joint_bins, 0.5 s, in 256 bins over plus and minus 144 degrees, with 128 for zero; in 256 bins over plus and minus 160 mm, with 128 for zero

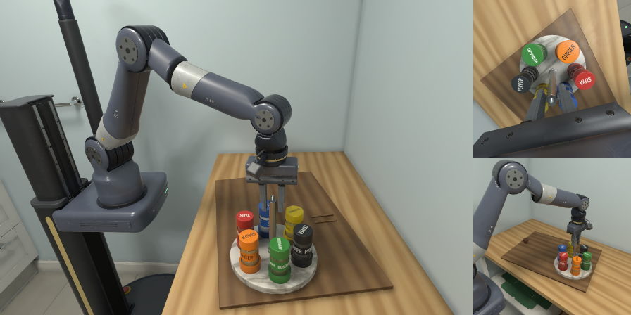R joints 22 43 65 0 71 -105, 563 -199 177, 1 0 -100, -99 12 -1, 27. Torso joints 571. Base. Camera 548 -725 556, -11 90 -43, 99 9 -6

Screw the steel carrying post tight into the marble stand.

128 128 128 128 128 117 63 128 128 128 128
